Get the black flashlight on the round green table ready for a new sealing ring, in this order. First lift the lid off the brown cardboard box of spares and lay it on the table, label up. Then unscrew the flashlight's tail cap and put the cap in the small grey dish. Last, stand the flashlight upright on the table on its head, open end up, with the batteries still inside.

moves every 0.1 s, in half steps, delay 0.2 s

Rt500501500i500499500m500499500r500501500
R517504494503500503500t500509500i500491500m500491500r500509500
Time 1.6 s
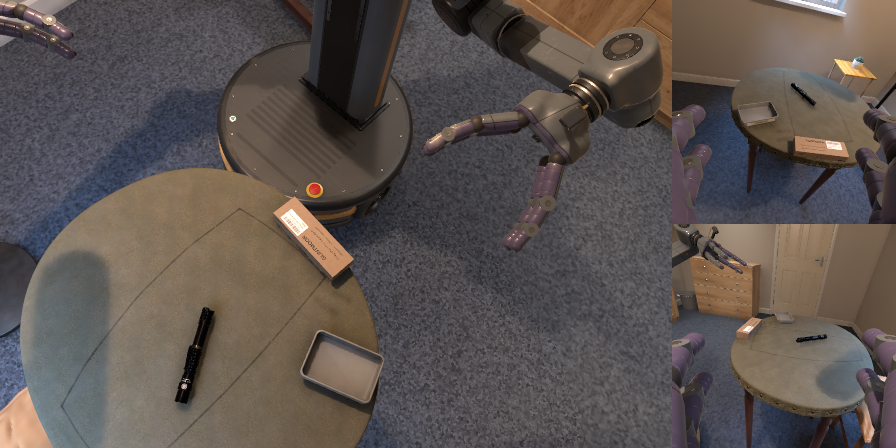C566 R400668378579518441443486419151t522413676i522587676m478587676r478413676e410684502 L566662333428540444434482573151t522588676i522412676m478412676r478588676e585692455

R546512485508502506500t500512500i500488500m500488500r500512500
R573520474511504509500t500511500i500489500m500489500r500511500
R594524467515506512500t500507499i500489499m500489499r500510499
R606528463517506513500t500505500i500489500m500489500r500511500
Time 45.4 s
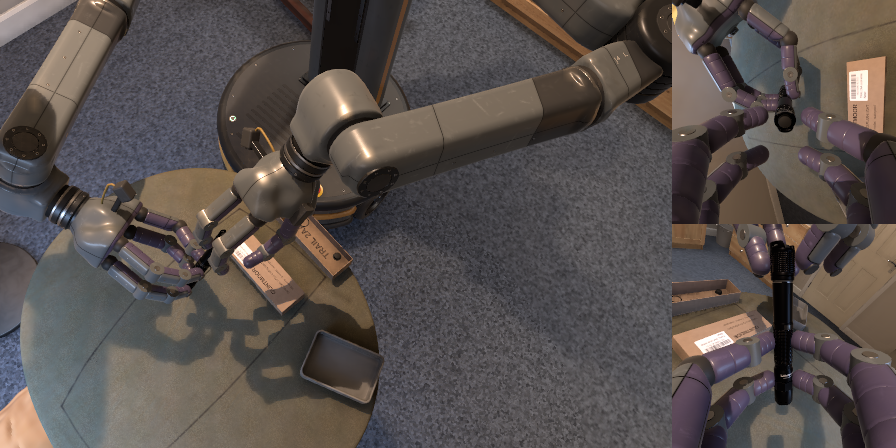C566 R465697312585537463484452414011t522484676i522515675m478516675r478482675e434665441 L481678315450579466568561540031t522525676i522475676m478475676r478525676e616626369

Lt500495500i500505500m500504500r500495500
hold
Lt500495500i500505500m500504500r500495500
Lt500495500i500505500m500504500r500495500
Lt500495500i500505500m500504500r500495500
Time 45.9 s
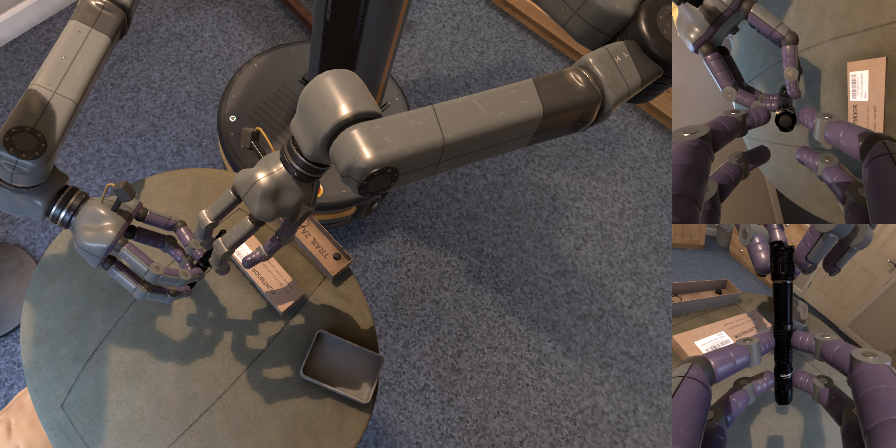C566 R465697312585537463484452414011t522484676i522515675m478516675r478482675e434665441 L481678315450579466568561541024t522521676i522478676m478478676r478522676e616626369

Lt499500500m500504500
Lt500495498i500507497m500506498r500494498
Rt501524488i499465481m499462478r499535482 Lt500488495i500516493m500514494r500486494
L503502501506492504500t500484493i500520491m500517492r500482492
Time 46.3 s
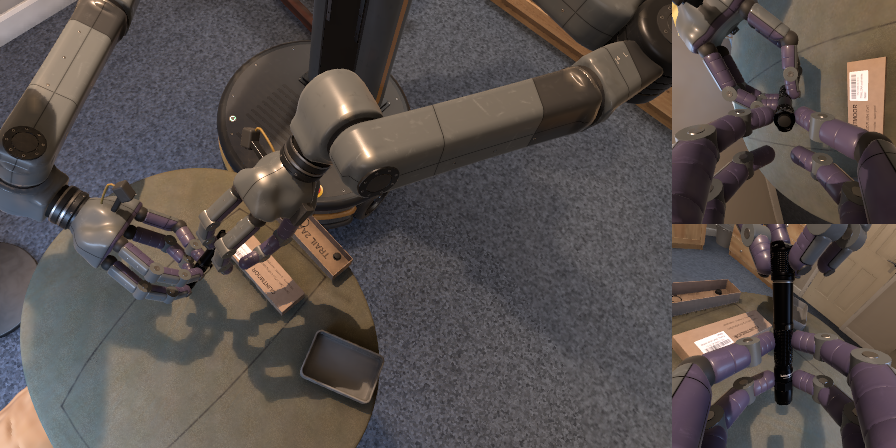C566 R465697312585537463484452414011t522485676i522515675m478516675r478482675e434665441 L481678315450579466568561541018t522519677i522482677m478482676r478516676e616626369

L503504503514478510500t500486494i500518492m500511495r500488494
L506506506527458518500i500518493r500493497
L508508510540438527500t500487495i500517493m500506498
L507508515546428531500t500488496i500517494r500495498e506512511
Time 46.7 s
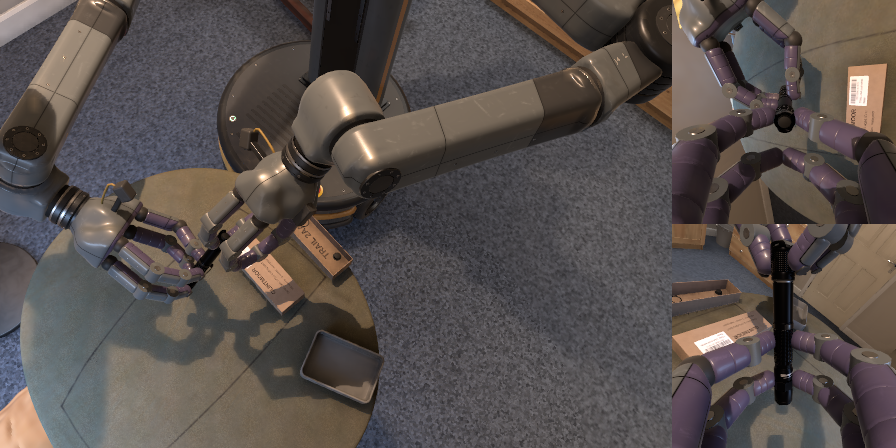C566 R465697312585537463484452414011t523485675i522515675m478516675r478482675e434665441 L482678315449579466562561549015t522517675i522483675m478492672r478506672e616627370

L505508515548424530500i500516494m500505498e507510508
L502508518549424532500m500505498e501518508
L497504518549424532500t500490496i500515495m500503499r500497499e504516507
L497504518548426530500t500491496i500513495m500502499r500498499e499512503
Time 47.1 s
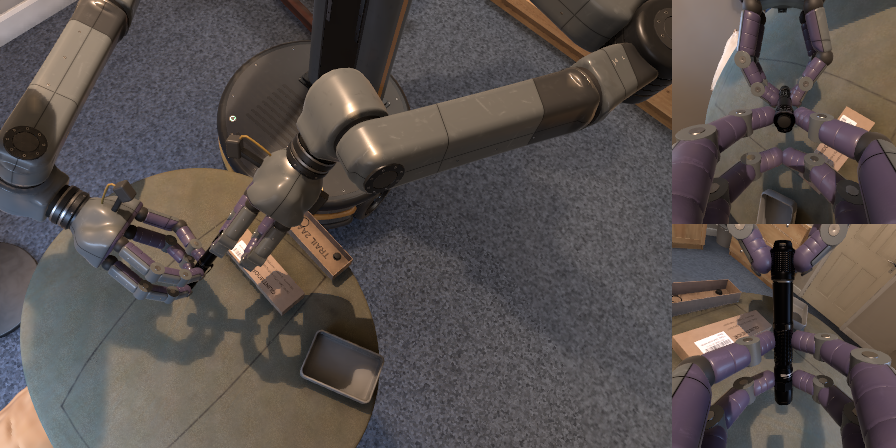C566 R465697312585537463484452414011t523485675i522515675m478516675r478482675e434665441 L483680318450579466513546588015t522517676i522483676m478492672r478507672e618630372

L495502516546428531500t500492497i500512496m500501500r500499500e498506501
L490500516546428531500t500493497i500511496m500500501r500499500e499504498
L488498515546426531500r500499500
L487496513546426531500t500493498r500500499
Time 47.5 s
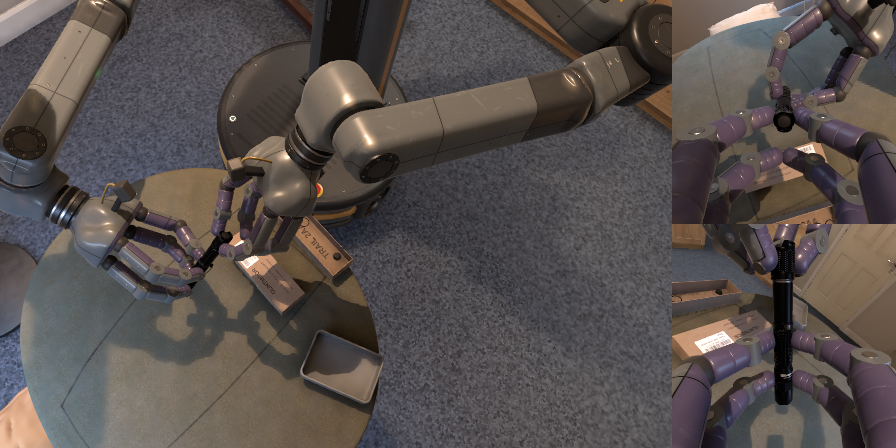C566 R465697312585537463484451414011t523485675i522515675m478516675r478482675e434665441 L483681322450579466453508588015t522517676i522482676m478491672r478507672e618633373

L487496513546428531500i499510497m500500499r500501500
L486494509546428531500t500493498m500499500
L485492505546426531500t500494498i499509497r500501501
L484490503547426533500i499509497m500498501r500501501e491476484
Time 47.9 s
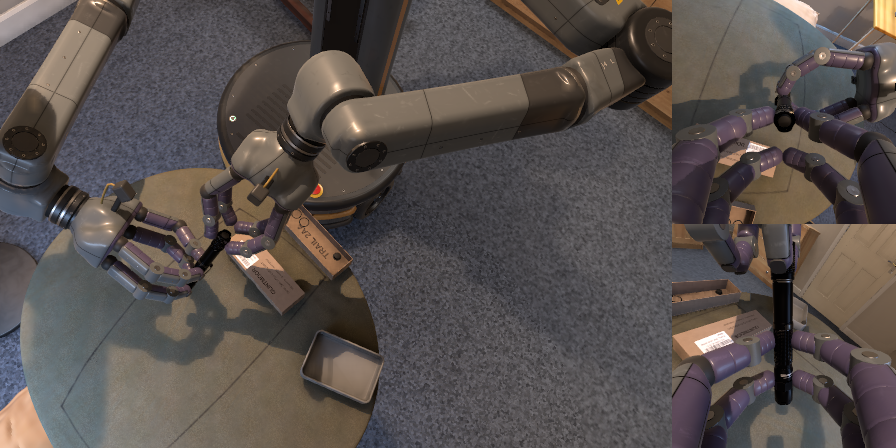C566 R465697312585537463484451414011t523484675i522515675m478516675r478482675e434665441 L480681324450579466417467545016t522517676i522482676m478490673r478508673e616633371

L485490501547428533500t500495498i499508497r500502501e491476486
L487490498548428530500i499508497e492472484
L487488494546428531500i499507497m500498500
L489488491546426531500i499507497m500499500
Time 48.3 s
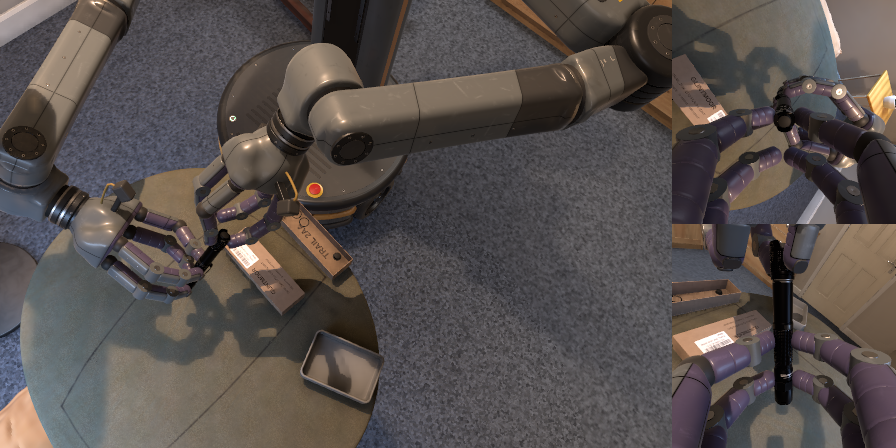C566 R465697312585537463484451414011t523484675i522515675m478516675r478482675e434665441 L477679325450579466422441480016t522518676i522482676m478489674r478510674e614629367

L491488491547426533500t500494498i499508497m500501500
L494490487547426533500t500493497i499510497m500503499r500498499
L497490486549426532500t500492497i499511497r500497499
L499492484549424532500i499511497
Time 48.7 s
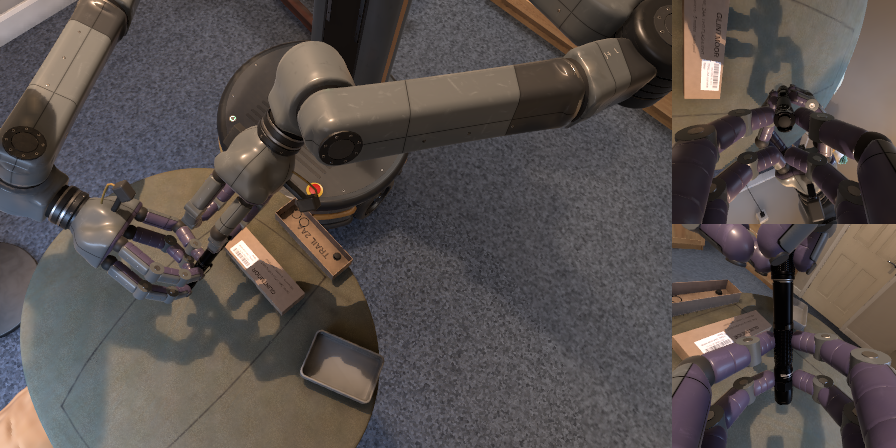C566 R465697312585537463484451414011t523485675i522515675m478516675r478482675e434665441 L474676323450579466464445425016t522518676i522482676m478488674r478510674e612622364

L503494482551420534500i499510496
L504494482554416535500e505516503
L509498482554414537500t500494498i499509497m500499500r500501500e506528506
L512500485554414537500i499509497e506544511
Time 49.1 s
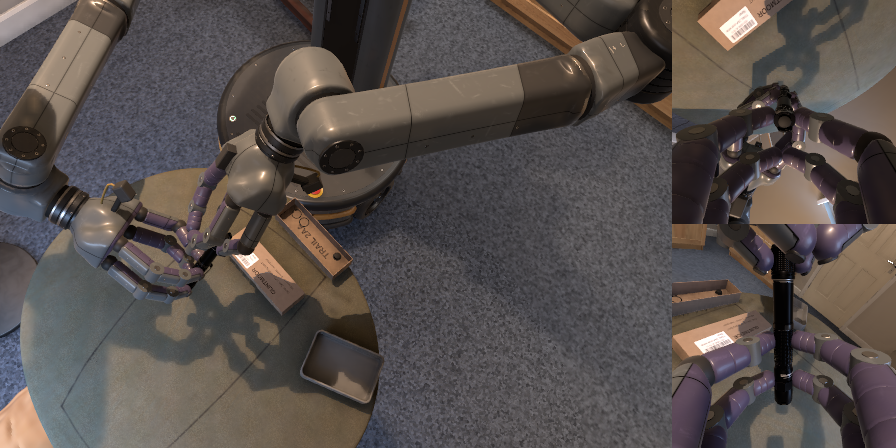C566 R465697312585537463484451414011t523485675i522515675m478516675r478482675e434665441 L474675319450580466528477407016t522517676i522482676m478490673r478508673e611619363

L515504489554414537500i499509497e508562516
L515504489554412537500t500493497i499509497e504566518
L518508492556412536500i499510497m500501500r500499500e505564522
L518508496552416535500t500492497i499510496
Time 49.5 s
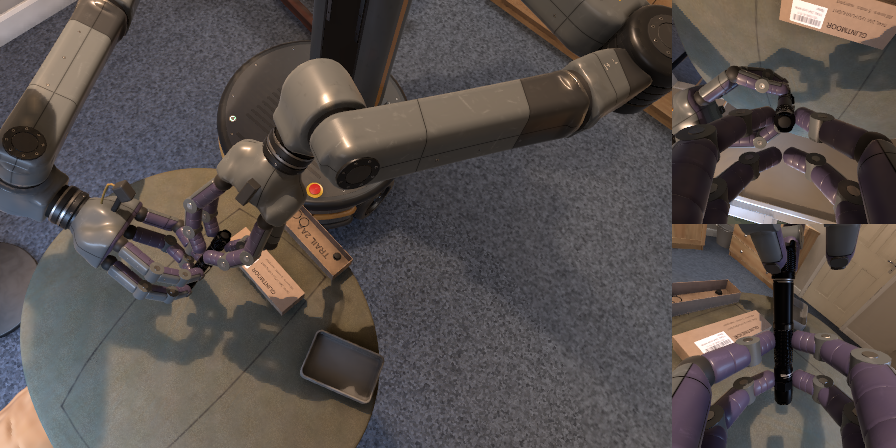C566 R465697312585537463484452414011t523485675i522515675m478516675r478482675e434665441 L477675316450579466579527445016t522518676i522482676m478489673r478509673e612629366

L511506501533446523500i499512496m500503499r500498499
Li499512496r500498499
L498500501502498499500i499511496
Li499511496m500501500r500499500
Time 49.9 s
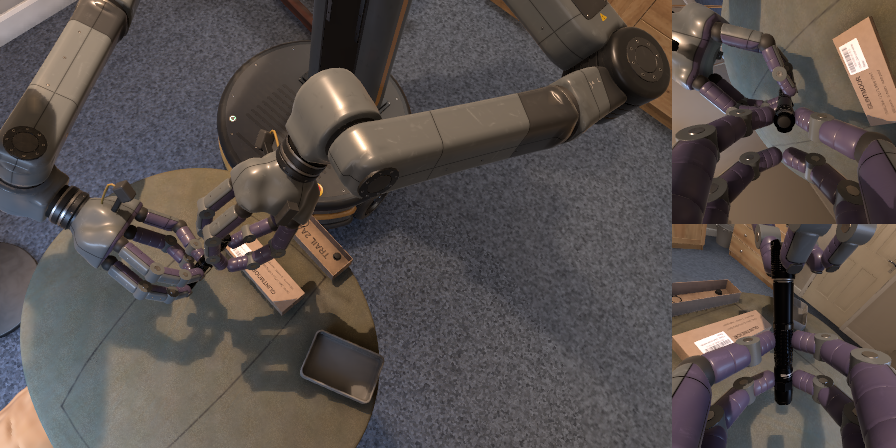C566 R465697312585537463484452414011t523485675i522515675m478516675r478482675e434665441 L480676315449579466582556509016t522517676i522482676m478490673r478508673e613642370

L501500502500500500500i499511496
Li498511496
Li498510497
Lt500493498i498510497m500499500r500500499
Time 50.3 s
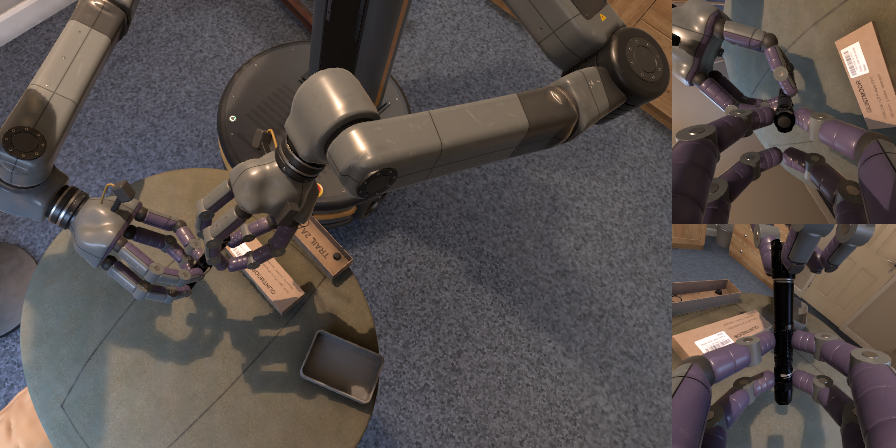C566 R465697312585537463484452414011t523485675i522515675m478516675r478482675e434665441 L480676315450580466582556510016t522518676i522483676m478490673r478508673e613641370

Lt500494498i499508497r500501500
Lt500498499i499503499m500500499r500501500
L500498500497502499500t500501500i500499500m500501500
L498498501495506497500t500502500i500498500m500498500r500502500
L496498501489516493500t500503500i500497500m500496501r500503501
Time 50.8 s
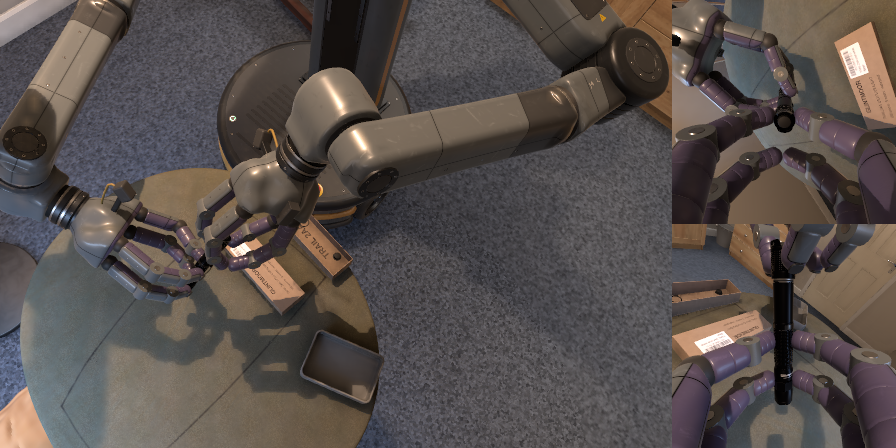C566 R465697312585537463484452414011t523485675i522515675m478516675r478482675e434665441 L480676315450580466582556510017t522518676i522482676m478490673r478509673e613642370

L490494501473544482500t500504500i500496500m500495501r500505501
L486490503456570470500t500506500i500495500m500490502r500511502
L483490506446582465500t500504500m500490502r500512502e497432478
L482492510444586464500m500491502r500510502e496432480
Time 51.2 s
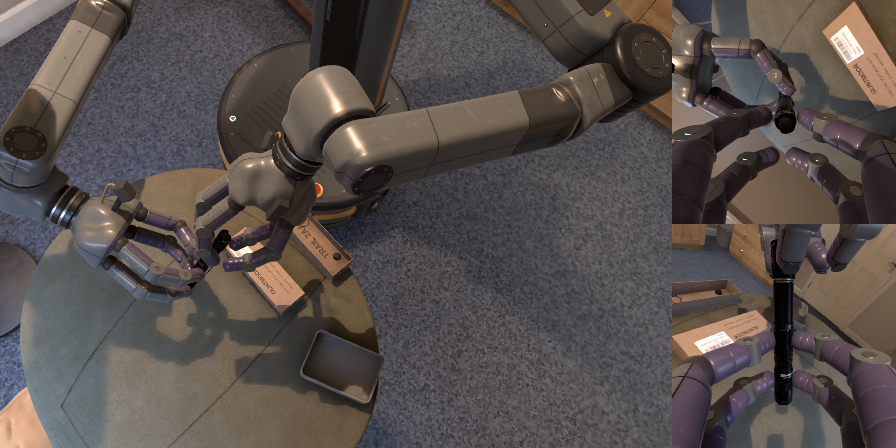C566 R465697312585537463484452414011t523485675i522515675m478516675r478482675e434665441 L479676315450579466586546481025t522522676i522478676m478486673r478512674e613638369

L485494513446586463500e495440485
L489498516446586463500r500503501e494450489
L489500518448586465500
L492502520448584465500m500499500
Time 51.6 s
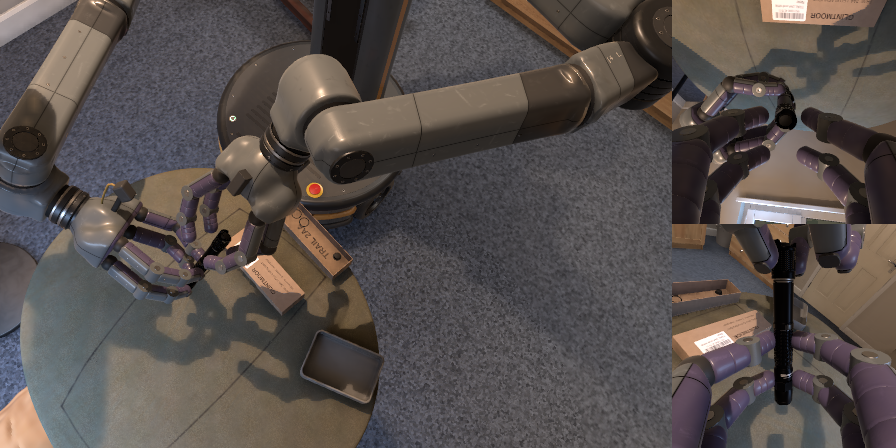C566 R465697312585537463484452414011t523485675i522515675m478516675r478482675e434665441 L475674317450579465559502419031t522525676i522475676m478476676r478524676e612623364

L496504518449580466500
L502506518449578468500
L503508516451578468500
L507510515451576468500
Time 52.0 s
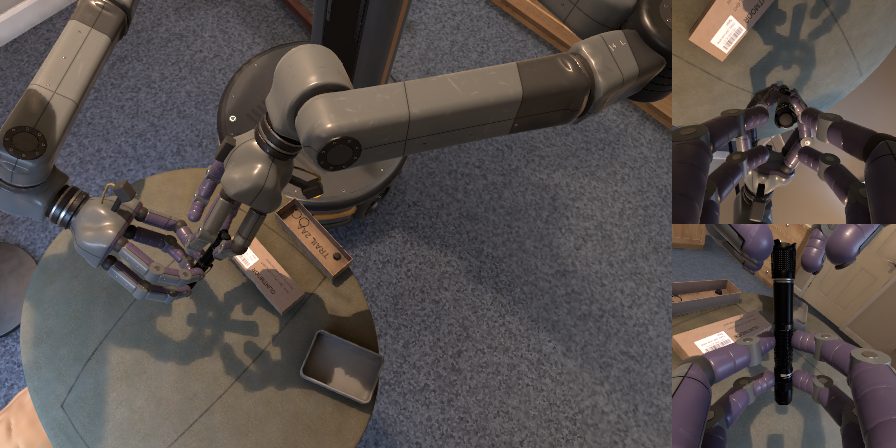C566 R465697312585537463484452414011t523485675i522515675m478516675r478482675e434665441 L474675321450579466495458409031t522525676i522475676m478475676r478524676e611617363

L508510512451574468500
L510510511454572469500
L511510509454572469500
L514510504454572469500
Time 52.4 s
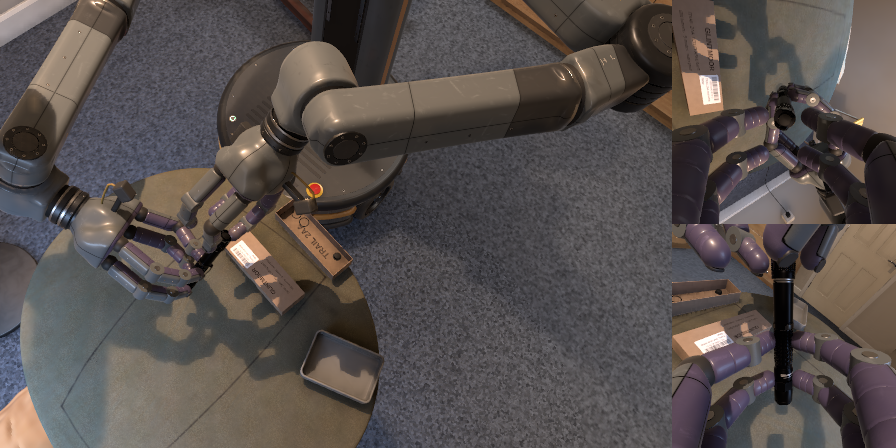C566 R465697312585537463484452414011t523485675i522515675m478516675r478482675e434665441 L475677324450579466439439449031t522525676i522475676m478475676r478524676e613627366

L513510502454572469500
L513508500454570469500e513506513
L514506497454570469500
L515506495456572468500
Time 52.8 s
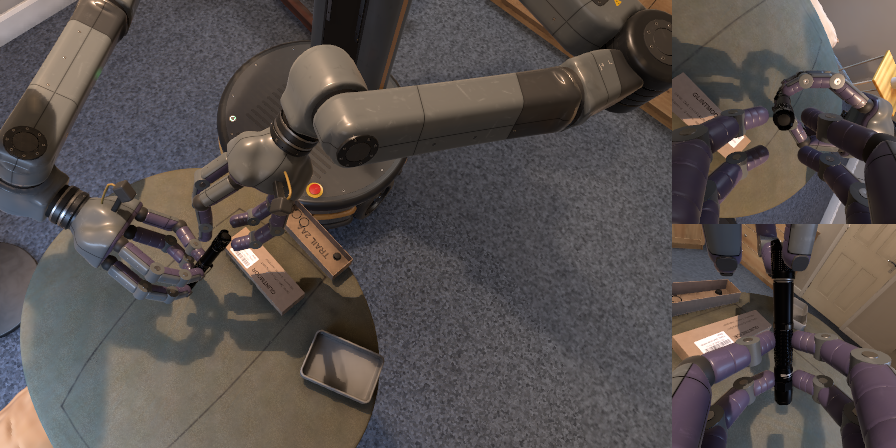C566 R465697312585537463484452414011t523485675i522515675m478516675r478482675e434665441 L478680325450579466414451512031t522525676i522475676m478475676r478524676e615632369

L514504491456572468500
L513502487455572471500
L511502488455572471500
L508500487454572469500
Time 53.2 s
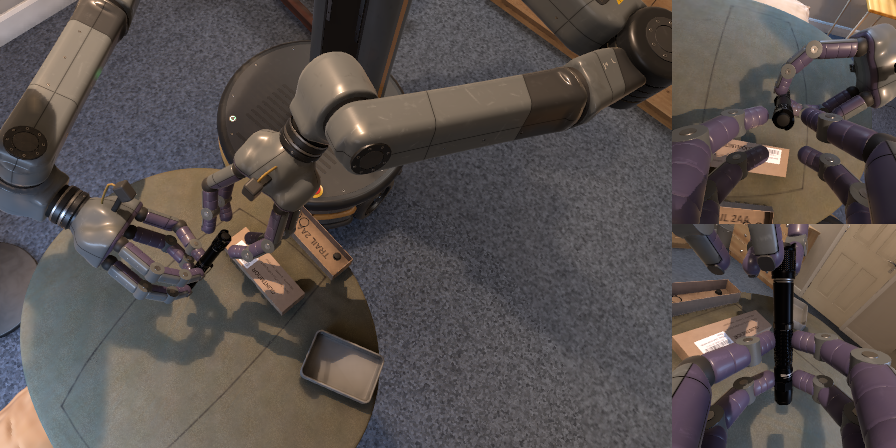C566 R465697312585537463484452414011t523485675i522515675m478516675r478482675e434665441 L481681323450580466429485569031t522525676i522475676m478475676r478524676e617634372

L508496485454572469500
L505496484454572469500
L501494485452574470500
L499492485451574468500e497478491
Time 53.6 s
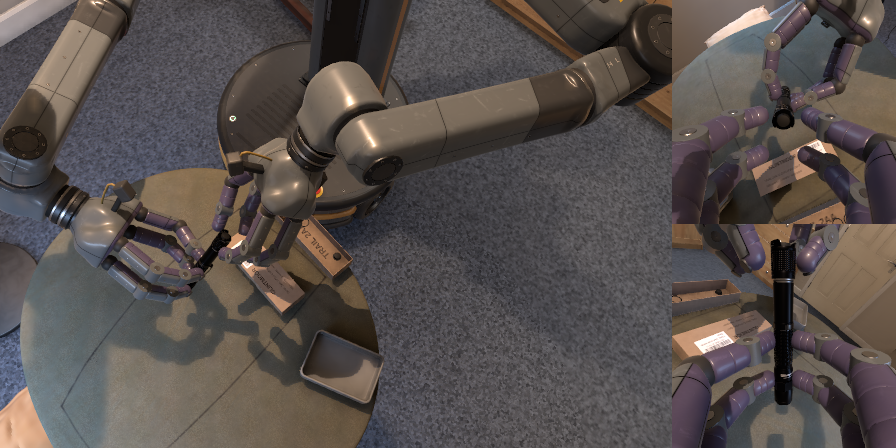C566 R465697312585537463484452414011t523485675i522515675m478516675r478482675e434665441 L483681320450579466478526594031t522525676i522475676m478475676r478524676e618634373

L497490484451574468500e496470487
L493490485451576468500
L490490489451578468500
L491490492462560475500
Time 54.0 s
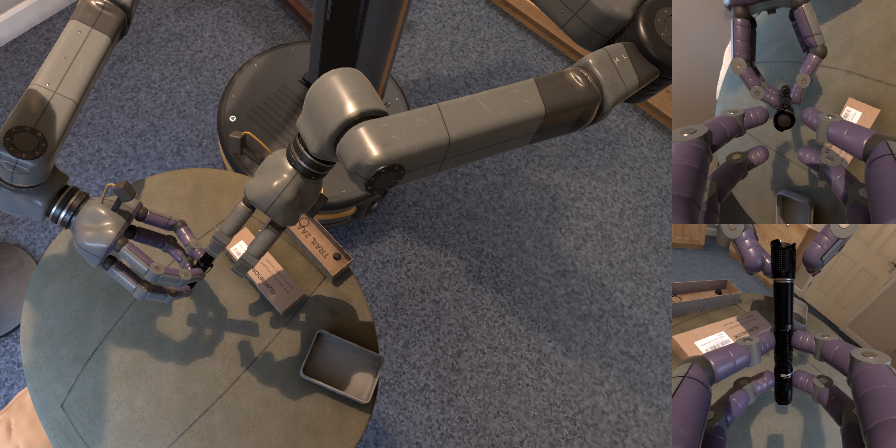C566 R465697312585537463484452414011t523485675i522515675m478516675r478482675e434665441 L483679317450579466540556573031t522525676i522475676m478475676r478524676e618629371

L495494497481528487500
hold
L501500502
hold
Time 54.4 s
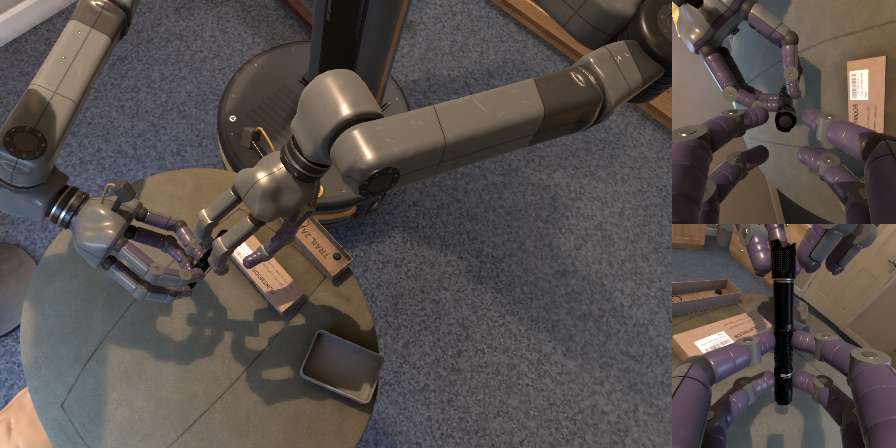C566 R465697312585537463484452414011t523485675i522515675m478516675r478482675e434666441 L481677315450579466569561540031t522525676i522475676m478475676r478524676e616626369

hold
Lt500495500i500505500m500504500r500495500
Lt500494500i500506500
Lt500494500i500506500m500505501r500494500
Lt500494500i500506500m500505501r500494500
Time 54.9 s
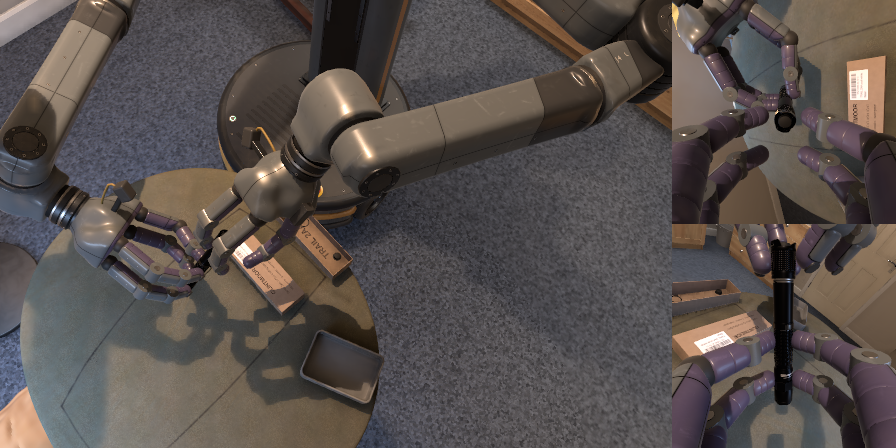C566 R465697312585537463484452414011t523485675i522515675m478516675r478482675e434666441 L481677315450579466569561540029t522524676i522476676m478476676r478524676e616626369

Lm500505500
Rt499524489i501465480m501462478r501535482 Lt500495498i500507498m500506498r500495498
L500500500503498501500t500490495i500516493m500513494r500487494
L503500501510486505500t500489495i500517493m500513494r500487494
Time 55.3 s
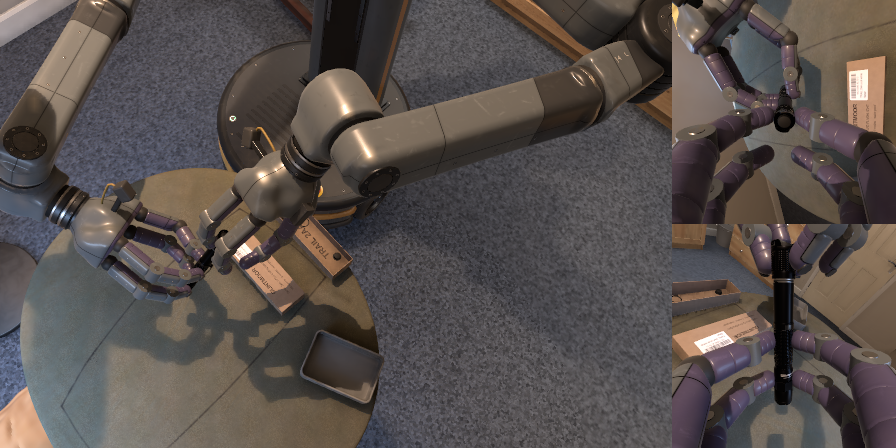C566 R465697312585537463484452414011t523485675i522515675m478516675r478482675e434665441 L482677315450579466569561540018t522518677i522481677m478482677r478517676e616626369

L506502504519470513500t500491496i500513494m500506497r500493497
L507506508530448522500i500512495r500499499
L508508512543432528500t500492497m500501500r500499500
L507508515549426532500
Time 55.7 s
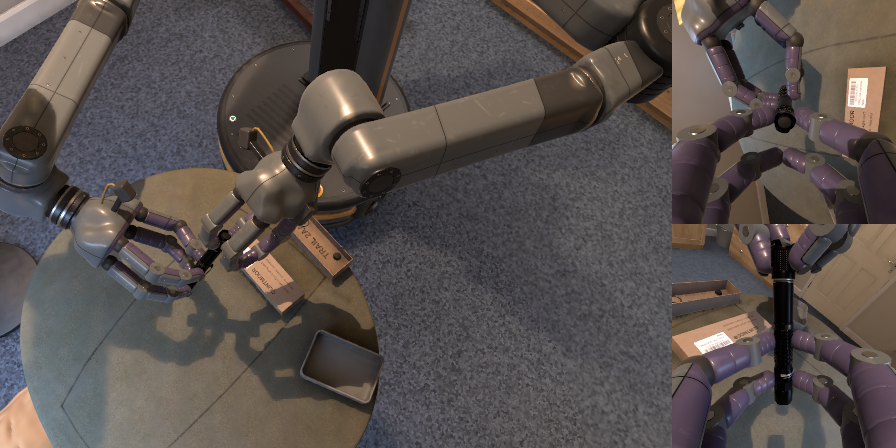C566 R465697312585537463484452414011t522485676i522515675m478516675r478482675e434665441 L482678316450580466560560552016t522518676i522483676m478491672r478507672e617627370

L503508516549424532500t500491496i500513495m500502499r500498499
L502506518549424532500e505512509
L497504518547426533500
L496502518546426531500i500514495r500497499
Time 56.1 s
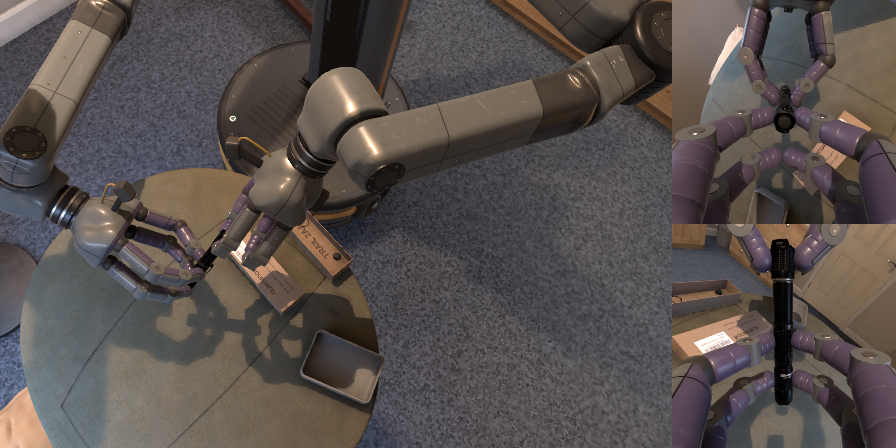C566 R465697312585537463484452414011t522485676i522515675m478516675r478482675e434666441 L483680318450580466506543590016t522518676i522483676m478491673r478508672e618632372

L493500517546426531500t500490496i500515494m500504498r500496498
L490500516546428531500i500516493r500495498
L490498514546428531500
L487494513547426533500m500504498
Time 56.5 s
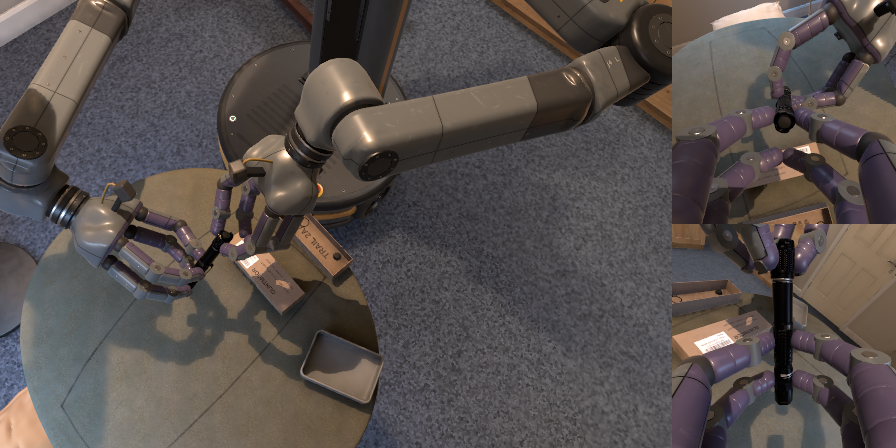C566 R465697312585537463484451414011t522484676i522515675m478516675r478482675e434666441 L482681322450579466448504585016t522517676i522483676m478491672r478507672e618633373

L485492511547426533500t500489496e494490489
L486492509546428531500
L485490507546428531500
L484490503546426531500
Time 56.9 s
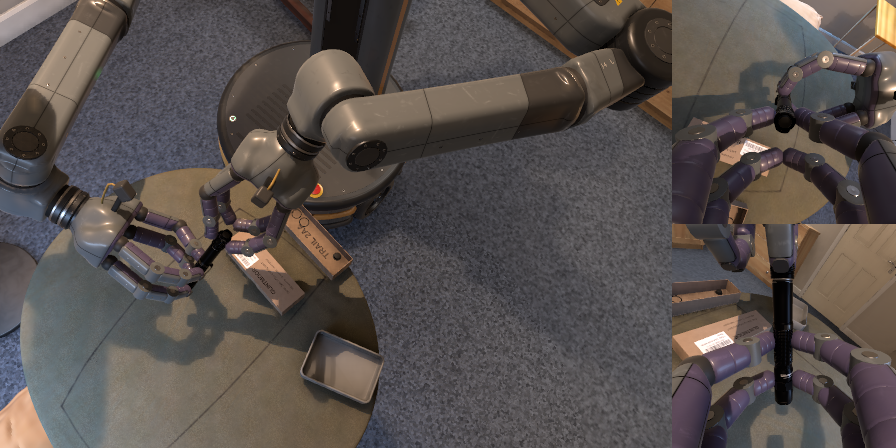C566 R465697312585537463484451414011t522484676i522515675m478516675r478482675e434666441 L480680324450579466415463538015t522517676i522483676m478491672r478507672e616633371

L485488499546426531500
L488488496547428533500
L489488493547426533500e492474488
L491486491549424532500e493460485
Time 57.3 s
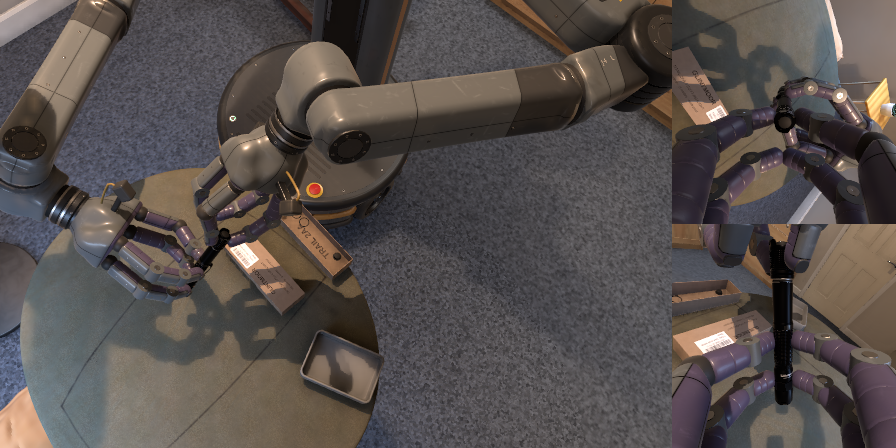C566 R465697312585537463484451414011t522484676i522515675m478516675r478482675e434665441 L476678325450580465424441473015t522518676i522483676m478491672r478507672e614628367

L492486488549424532500
L494488487549424532500t500490496i500515494m500504499r500497499
L497488486547424533500
L503490482549422534500
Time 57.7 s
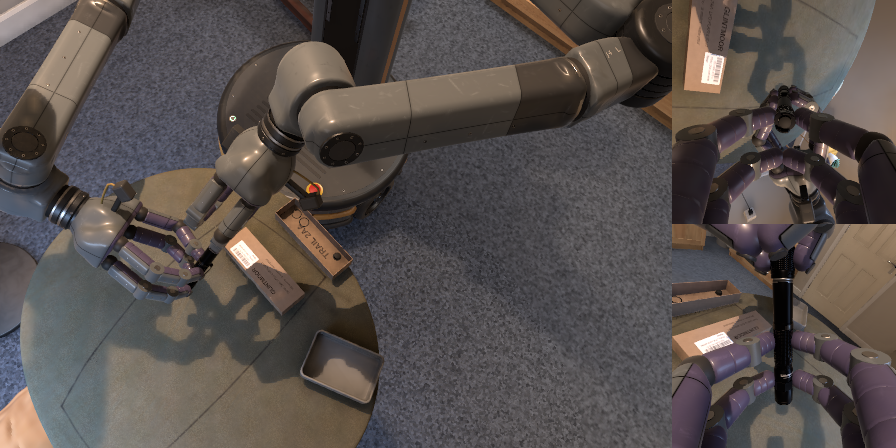C566 R465697312585537463484452414011t522485676i522515675m478516675r478482675e434665441 L474676323450580466471448420015t522518676i522483675m478491672r478507672e612621364

L504492482552418535500
L507494483554416535500
L511498484554414537500i500514495m500503499e508538510
L515500487554414537500e507556515
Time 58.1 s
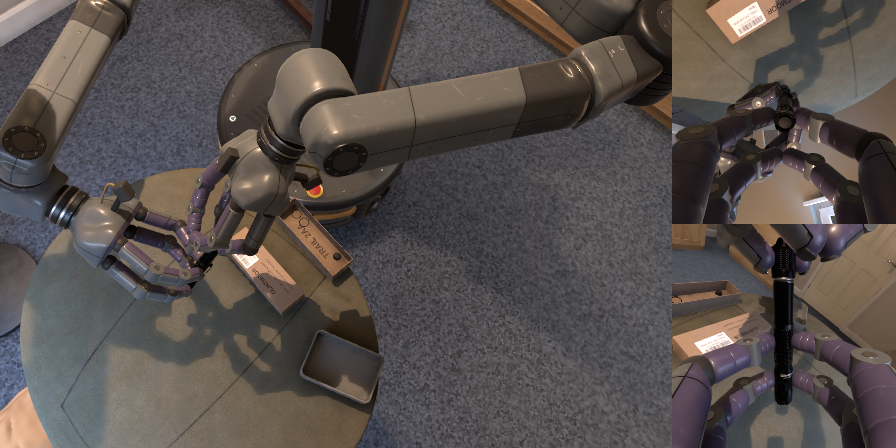C566 R465697312585537463484452414011t522485676i522515675m478516675r478482675e434665441 L475674319450579466536484408015t522518676i522483676m478491672r478507672e611620364

L517502488554414537500
L516504492554412537500
L518508496556412536500t500491497i500513495m500502499r500498499
L515506499545430529500e500546519
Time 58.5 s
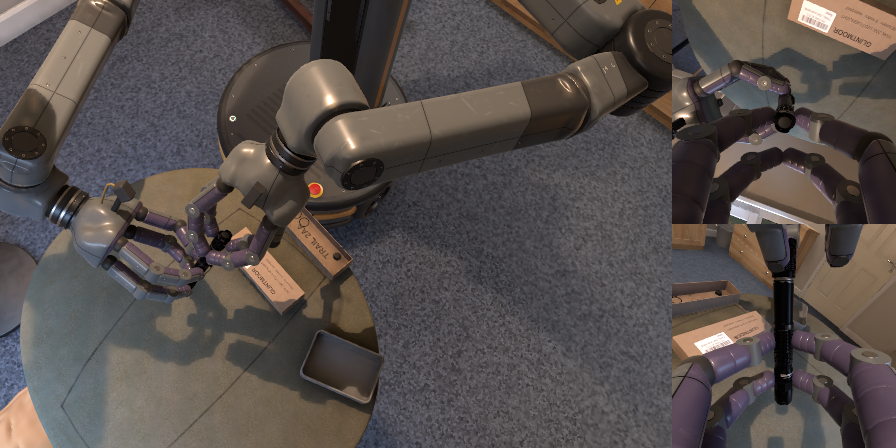C566 R465697312585537463484452414011t522485676i522515675m478516675r478482675e434665441 L477674315449579466582533454016t522518676i522483676m478491672r478507672e613631367

L507502502521464514500
hold
hold
Lt500493497i500509496m500501499r500499499
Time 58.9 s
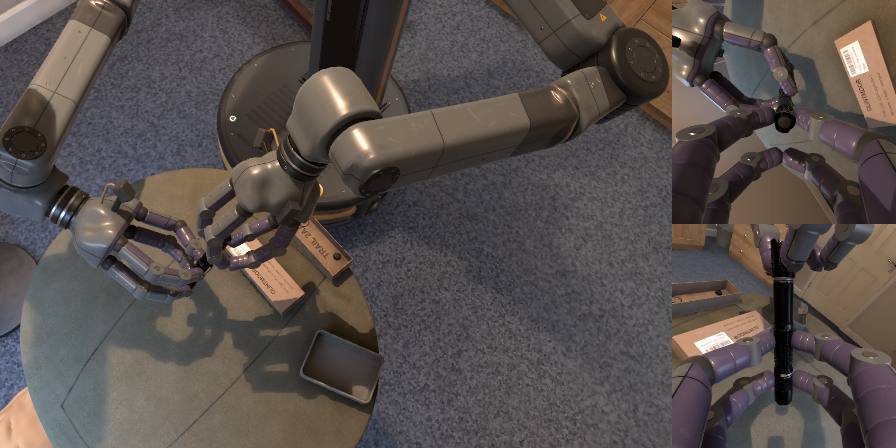C566 R465697312585537463484452414011t522485676i522515675m478516675r478482675e434665441 L480676315450579466582556510016t522518676i522483676m478491672r478508672e613642370

L500500500500502500500t500497499i500504499m500501500r500499500
L500498500497508497500t500501500i500499500m500499500r500501500
L496496501489520493500t500502500i500498500m500498500r500502500
L490494501470546480500t500503500i500497500m500497500r500503500
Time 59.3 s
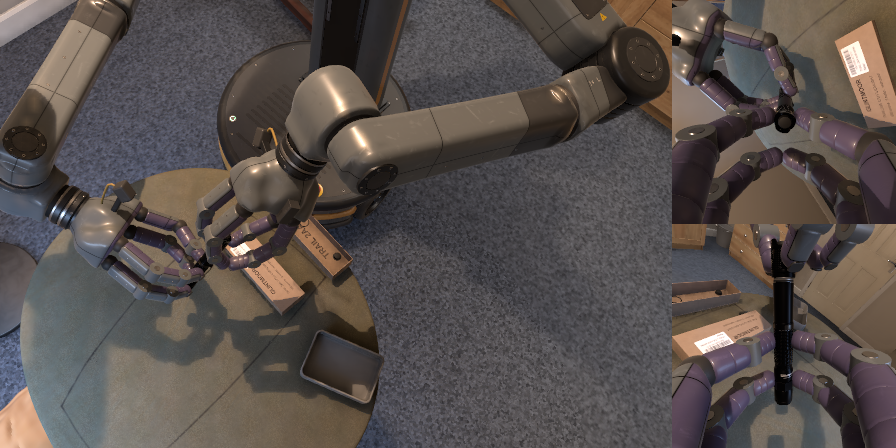C566 R465697312585537463484452414011t522485676i522515675m478516675r478482675e434665441 L480676315450579465582556510016t522518676i522482676m478491672r478508672e613641370

L486492503454572469500t500503499i500496499m500496500r500504500
L484490508448584465500t500505500i500494500m500490502r500511502
L483494512446586463500m500489503r500512503
L485496513444586464500t500502500m500491503r500510503
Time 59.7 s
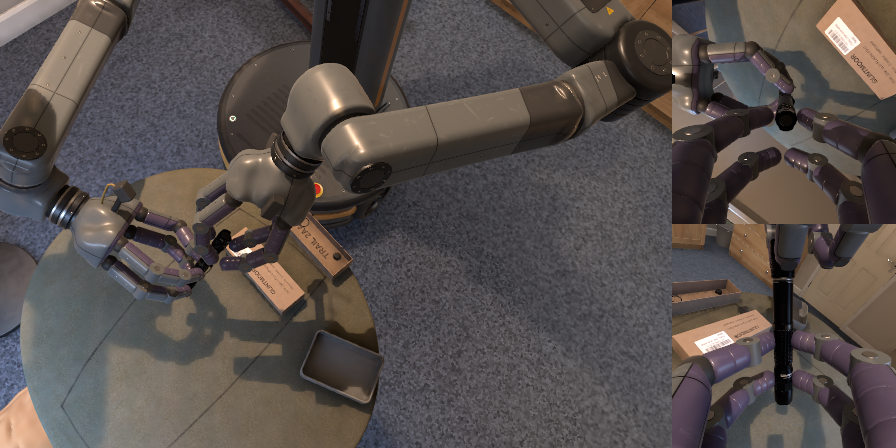C566 R465697312585537463484452414011t522485676i522515675m478516675r478482675e434665441 L478675315450579466586542470023t522522676i522479676m478488672r478511672e613634367

L489498516446586463500m500494502r500506502
L489500518448584465500r500504501
L492502520448584465500
L498506520449582466500
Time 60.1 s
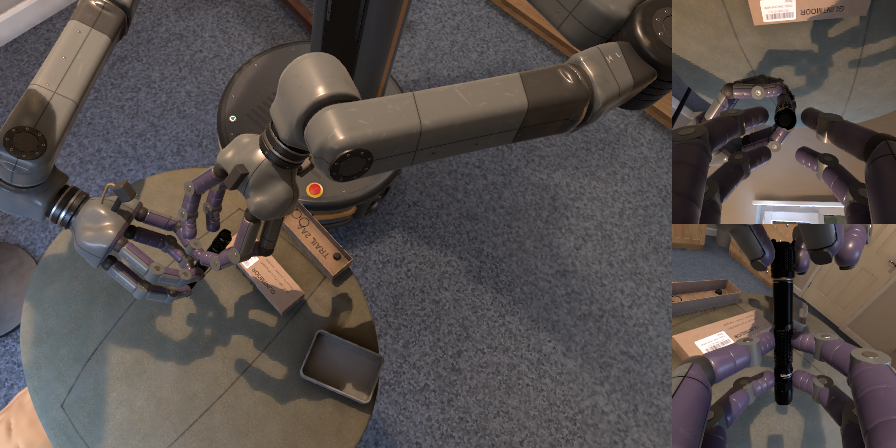C566 R465697312585537463484452414011t522485676i522515675m478516675r478482675e434665441 L475674318450580466551495414031t522525676i522475676m478477676r478523675e612621364

L501508516449578468500m500499500e506522506
L503510516451576468500e504516505
L505510515451576468500e505526509
L506506513452576470500e509534514
